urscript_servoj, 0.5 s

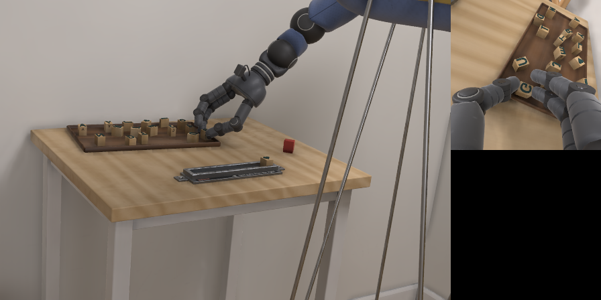R joints 39 69 -81 92 -18 18 115, 669 -417 837, 36 65 -67, 93 -26 25, 17, tips 0 -21 176, 15 17 177, -15 19 178. Torso joints 935. Base. Camera -189 944 1273, 49 -82 -29, -84 -53 9
servoj([0.6888, 1.2087, -1.4172, 1.6072, -0.3102, 0.3055, 1.9992])
rq_move(227)
set_thumb([0.000, -0.021, 0.176])
set_index([0.015, 0.017, 0.177])
set_middle([-0.015, 0.019, 0.178])
set_torso([0.935])
set_base([0.000, 0.000, 0.0000])

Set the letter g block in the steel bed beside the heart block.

servoj([0.7210, 1.2611, -1.4375, 1.6956, -0.3096, 0.2748, 2.0298])
rq_move(255)
set_thumb([0.000, -0.012, 0.174])
set_index([0.015, 0.014, 0.176])
set_middle([-0.015, 0.011, 0.176])
set_base([0.000, 0.000, -0.0005])
